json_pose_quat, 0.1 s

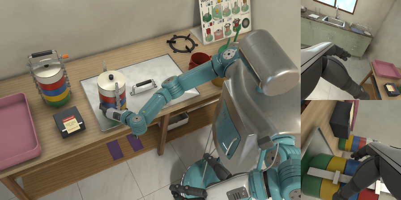R 615 -238 110, -4 -85 -52, 97 -15 18, 96, tips 15 -12 123, 21 104 125, 4 106 125. L 436 318 545, 44 -72 -54, -82 -57 10, 96, tips 15 12 123, 21 -106 124, 4 -106 125. Base. Camera 596 559 1137, -12 -62 -77, -99 15 4
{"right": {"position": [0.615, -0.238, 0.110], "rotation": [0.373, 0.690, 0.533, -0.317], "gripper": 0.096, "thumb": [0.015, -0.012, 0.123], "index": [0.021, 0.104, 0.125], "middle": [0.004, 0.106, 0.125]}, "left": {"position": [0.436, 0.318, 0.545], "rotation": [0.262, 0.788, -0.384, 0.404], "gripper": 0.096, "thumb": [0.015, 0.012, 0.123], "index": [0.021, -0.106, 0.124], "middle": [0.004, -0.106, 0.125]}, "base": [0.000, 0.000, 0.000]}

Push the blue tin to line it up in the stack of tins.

{"right": {"position": [0.611, -0.241, 0.109], "rotation": [0.369, 0.694, 0.528, -0.321], "gripper": 0.087, "thumb": [0.016, -0.012, 0.123], "index": [0.021, 0.106, 0.124], "middle": [0.002, 0.098, 0.127]}, "left": {"position": [0.435, 0.317, 0.546]}}
